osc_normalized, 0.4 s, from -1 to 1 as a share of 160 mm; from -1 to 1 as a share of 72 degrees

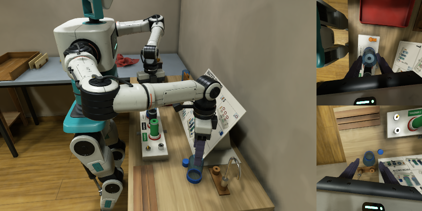R 448 -435 131, -1 0 -100, 24 97 0, 76. L 306 -39 122, 0 0 -100, 97 26 0, 55. Base. Camera 260 -942 648, 8 85 -52, 100 -9 0

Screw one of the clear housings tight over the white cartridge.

[0.000, 0.000, 0.000, 0.000, 0.000, 0.000, -0.19, 0.000, 0.000, 0.000, 0.000, 0.000, -0.034, -0.03, 0.000, 0.000, 0.000]
